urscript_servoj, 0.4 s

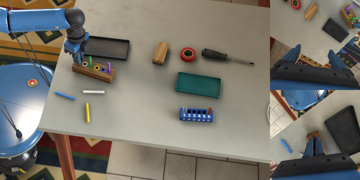R joints -25 9 78 0 -87 38, 451 -43 56, 0 0 -100, 23 97 0, 9. L joints 0 30 85 0 -114 123, 601 215 270, 2 0 -100, -84 -54 -1, 94. Torso joints 819. Camera 913 -1014 1424, -13 54 -83, 96 29 4
servoj([-0.4358, 0.1592, 1.3536, 0.0009, -1.5134, 0.6690]) # right
rq_move(231) # right
servoj([0.0008, 0.5227, 1.4920, 0.0052, -1.9940, 2.1415]) # left
rq_move(0) # left
set_torso([0.819])

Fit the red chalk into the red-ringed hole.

servoj([-0.4367, 0.1620, 1.3406, 0.0007, -1.5024, 0.6696]) # right
rq_move(163) # right
servoj([0.0009, 0.5234, 1.4904, 0.0053, -1.9934, 2.1414]) # left
